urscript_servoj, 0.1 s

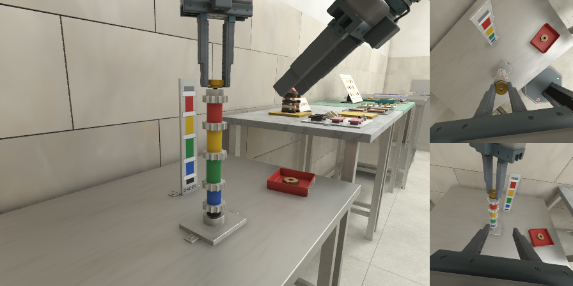R joints 131 -9 -101 114 -94 89 132, 499 117 311, 69 -14 -71, -20 -98 0, 66. L joints 106 25 -84 83 103 -104 -164, 649 131 319, 0 0 -100, -69 -72 0, 33. Torso joints 582. Base. Camera 385 588 318, 49 -84 -23, -86 -50 1
servoj([2.2780, -0.1544, -1.7695, 1.9938, -1.6360, 1.5495, 2.3041]) # right
rq_move(124) # right
servoj([1.8482, 0.4434, -1.4649, 1.4498, 1.7950, -1.8202, -2.8604]) # left
rq_move(190) # left
set_torso([0.582])
set_base([0.000, 0.000, 0.0000])

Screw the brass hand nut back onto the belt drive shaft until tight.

servoj([1.8478, 0.4428, -1.4650, 1.4460, 1.7952, -1.8202, -2.8633]) # left
rq_move(164) # left
